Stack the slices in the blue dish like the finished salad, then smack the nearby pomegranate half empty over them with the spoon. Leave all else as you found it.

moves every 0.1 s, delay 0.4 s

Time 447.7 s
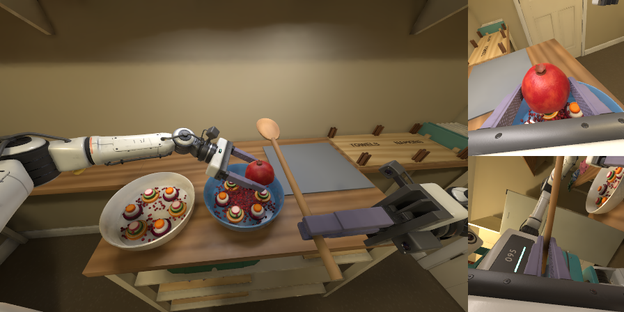C538 R524552278401500488497597522011e630559222 L522597339590543491486508401090e400552306 E515538

R500499500 L500500500
R500490499502500500500 L500505500500500501500
R498453496509501502500 L500522500500500504500
R497440494510501502500 L500520500500499507500
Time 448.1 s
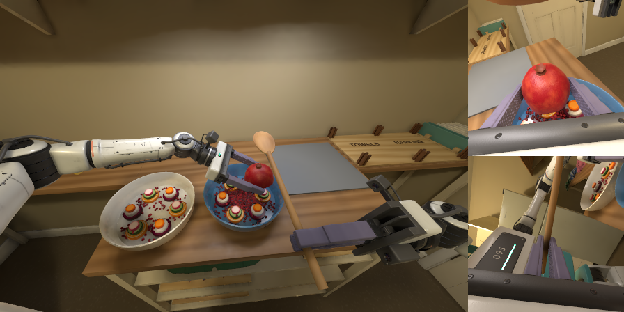C538 R522566278401499489497599516011e628563222 L522594339590544491486508401090e399550306 E515538

R501515498488501498500e501498496 L499457498
R506595503465500496500e495520498 L499394497501500502500
R505550497482500500500e498511495 L499449495
R499443491519500502500e506481494 L500558495
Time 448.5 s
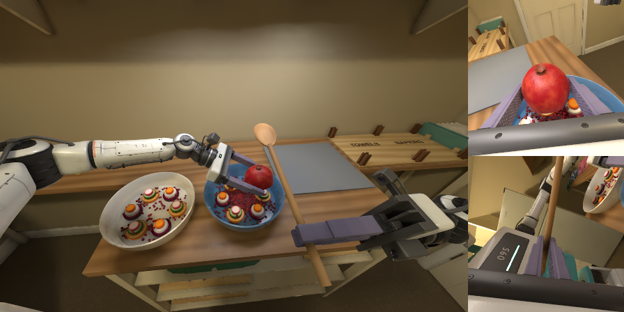C538 R522557278401499489497598522011e629561221 L522598339588546491486507401090e400550306 E515538

R495423491524501500500e508473494 L498580495
R496513495494500497500 L497490495
R500591501468500496500 L499408495
R502538496487500499500 L499461494e497475498
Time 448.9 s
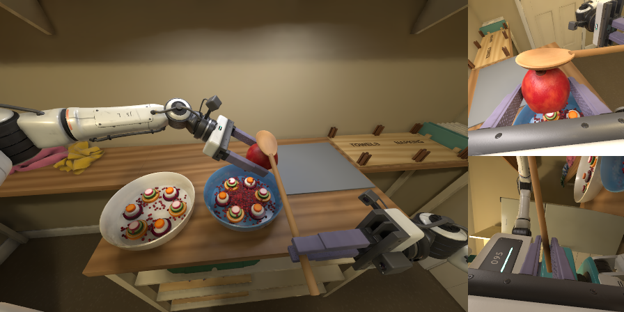C538 R523571277401497490497600501016e628564220 L521577338585552492486508401090e398535306 E515538

R501435492521500502500 L499564496e503528502
R498423492524500501500 L497580496
R495515496493499498500 L496488496
R495591501468500496500 L498407496
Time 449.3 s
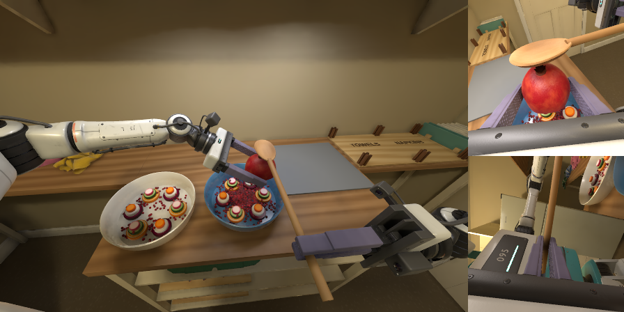C538 R522571276401499490499600499017e629563219 L521577336586550492486507401090e397537305 E515538

R498539496486500499500 L498460495e496475497
R503439492519500502500 L498561496e501526501
R503413493529501502500 L497596496
R498487496511500500500 L497543497
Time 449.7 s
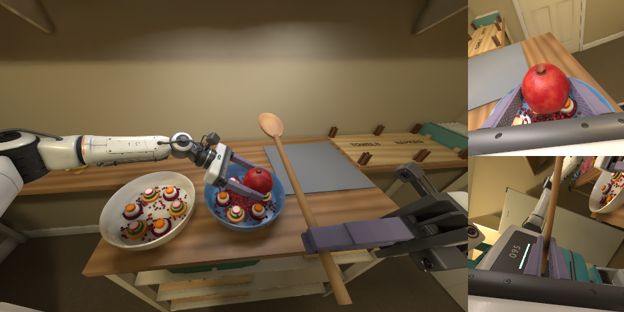C538 R522559273401500490499599513011e631559217 L521588334587548492486507401090e397543304 E515538

R496551501493500499500e496514504 L499488498
R497543501491500500500e497511503 L500480500
R498513500
hold
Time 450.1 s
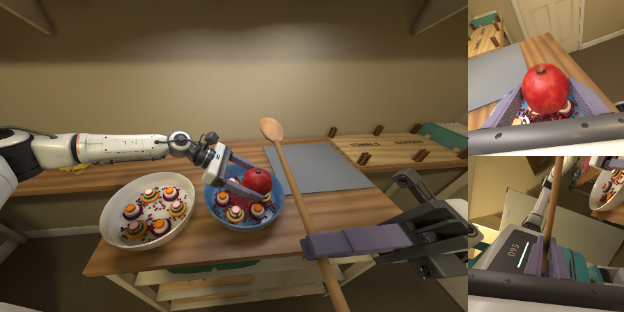C538 R522551271400499490497597523011e631557215 L520598333587549491486507401090e397547304 E515538

R500500500
hold
R500498500501499500500 L500501500
R495469498507498501500 L500514500500500499500
